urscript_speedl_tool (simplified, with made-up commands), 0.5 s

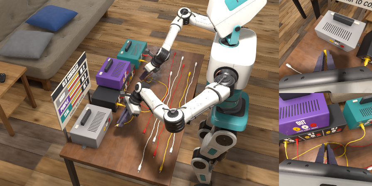R 11 1238 1413, -46 87 21, 61 14 78, 11. L -114 1237 1028, -47 86 -17, -35 0 94, 11. Base. Camera 1343, 0 70 72, 100 1 0

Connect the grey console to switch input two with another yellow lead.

right: speedl(in_tool([-0.051, -0.157, 0.058, 0.30, -0.04, -0.44]), a=5)
right: rq_move(255)
left: speedl(in_tool([0.015, 0.001, 0.069, -0.29, 0.00, 0.50]), a=5)
left: rq_move(255)
set_base([0.000, 0.000, 0.000])
